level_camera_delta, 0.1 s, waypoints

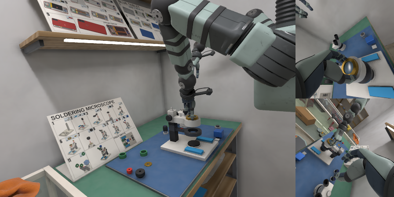R 267 76 975, 0 100 -1, -72 0 -70, 42, tips 13 12 104, 20 67 105, 6 67 105, -8 34 55. L 183 241 762, 1 100 -1, -17 -1 -99, 50, tips 13 -9 105, 20 -71 106, 5 -71 105, -8 -36 47. Base. Camera 420, -2 18 98, 99 11 0

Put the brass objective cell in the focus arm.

R500500500500500500501t500500500i500500500m499501500r500500500 L500500500500500500486t500499500i500501500m500501500r500501501 B500500500
